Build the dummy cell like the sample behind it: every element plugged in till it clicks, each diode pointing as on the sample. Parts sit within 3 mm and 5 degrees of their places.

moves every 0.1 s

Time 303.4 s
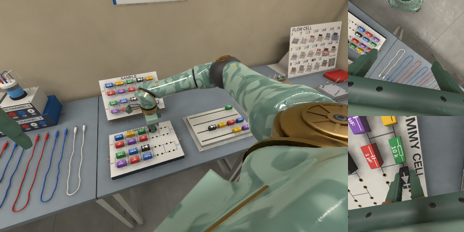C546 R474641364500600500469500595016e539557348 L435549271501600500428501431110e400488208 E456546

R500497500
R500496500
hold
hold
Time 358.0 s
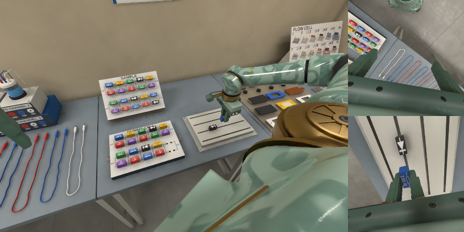C546 R556628368507600502469500595016e602541324 L435548271501600500428500431110e401488207 E456546

R452500482
R452499482
R452499482
R452500482e471503523
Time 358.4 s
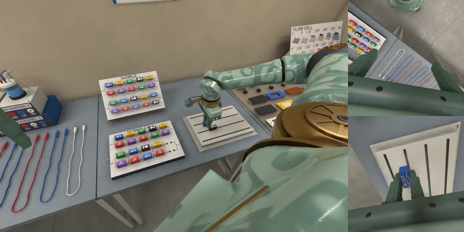C546 R535628360507600502469500595016e592544333 L435548271501600500428500431110e401488207 E456546

R452500482
R452499483
R453500482
R453502482
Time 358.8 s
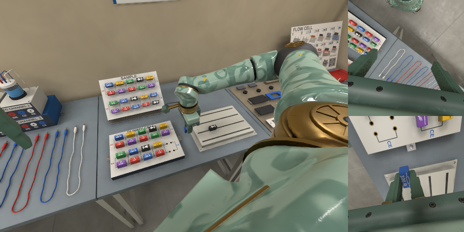C546 R513628352507600502469500595016e576546343 L435549271501600500428500431110e401488207 E456546

R457507483
R462512486
R473512490
R484509493
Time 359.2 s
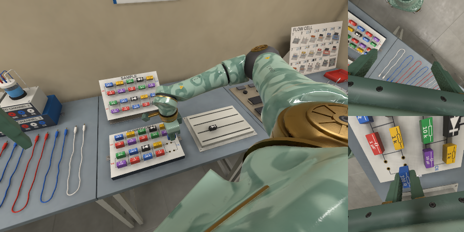C546 R497633346508600502469500595016e560550347 L435549271501600500428500431110e401488207 E456546

R493504497
hold
hold
hold
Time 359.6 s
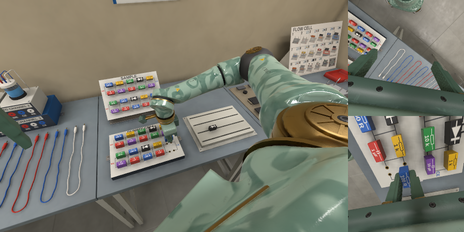C546 R495634345507600502469500595016e558551348 L435549271501600500428500431110e401488207 E456546

hold
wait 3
R500503500
R500507500
R500508500
